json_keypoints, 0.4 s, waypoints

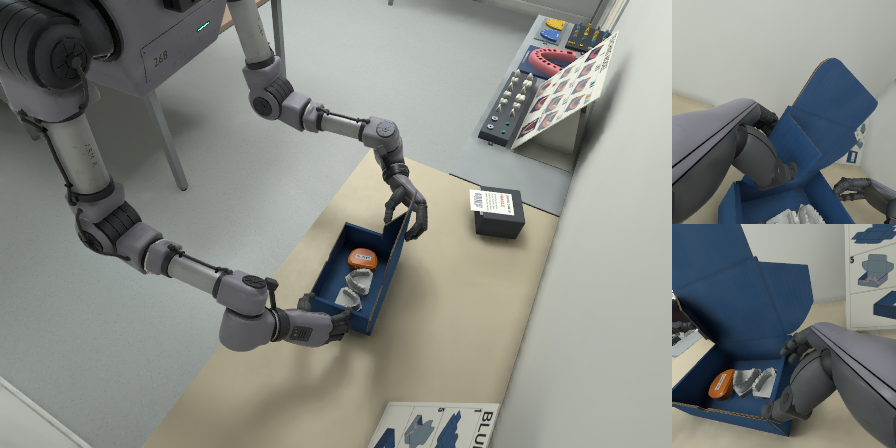R 449 -152 87, -2 79 -61, 100 -2 -5, 72, tips 16 4 125, 25 92 126, 5 89 126, -15 91 122, -37 90 109. L 529 50 168, 0 -93 -37, -100 4 -9, 31, tips 14 -26 123, 23 -71 124, 5 -71 125, -13 -68 121, -33 -69 109. Base. Camera 626 -554 944, -24 57 -79, 91 42 3
{"right": {"points": [450.8, -247.1, 159.9, 402.9, -150.8, 89.4, 494.9, -152.8, 84.4], "thumb": [15.5, 3.5, 124.5], "index": [24.6, 92.1, 125.7], "middle": [5.0, 89.3, 125.6], "ring": [-14.7, 90.6, 121.8], "little": [-37.1, 90.2, 108.7]}, "left": {"points": [528.9, 161.4, 212.2, 503.6, 51.0, 165.4, 553.9, 49.1, 169.8], "thumb": [14.4, -25.8, 123.0], "index": [22.7, -71.3, 124.5], "middle": [5.0, -71.5, 124.9], "ring": [-12.7, -68.2, 121.4], "little": [-32.7, -69.2, 109.3]}, "base": [0.0, 0.0, 0.000]}

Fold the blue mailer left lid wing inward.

{"right": {"points": [447.5, -245.1, 148.9, 404.6, -150.2, 77.8, 482.1, -151.4, 71.9], "thumb": [5.0, 8.5, 123.9], "index": [24.6, 87.7, 126.0], "middle": [5.0, 90.9, 126.5], "ring": [-15.0, 90.8, 121.8], "little": [-36.7, 90.4, 108.8]}, "left": {"points": [529.3, 157.4, 212.3, 507.4, 46.9, 165.6, 551.4, 45.4, 169.4], "thumb": [15.5, -28.9, 123.2], "index": [22.7, -68.6, 124.6], "middle": [5.0, -69.6, 124.8], "ring": [-12.7, -66.6, 121.4], "little": [-32.6, -66.8, 109.4]}, "base": [0.1, 0.1, 0.000]}
